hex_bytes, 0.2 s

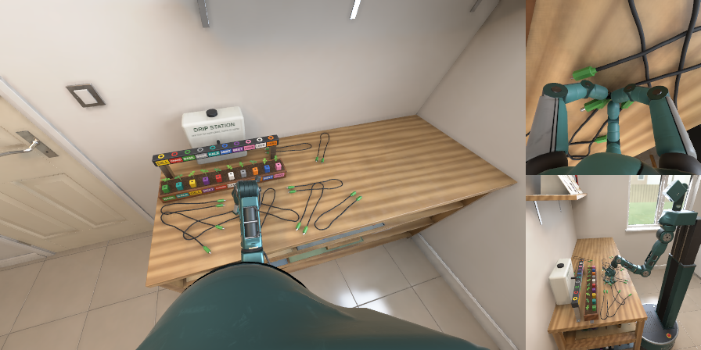R -76 697 387, 0 100 0, 38 0 -93, 10, tips 0 -18 136, 5 3 136, -14 8 137. Base. Camera 708, 0 77 64, 100 0 0

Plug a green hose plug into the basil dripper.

800800800800800800F338008008007E57F07FF800800800800800800
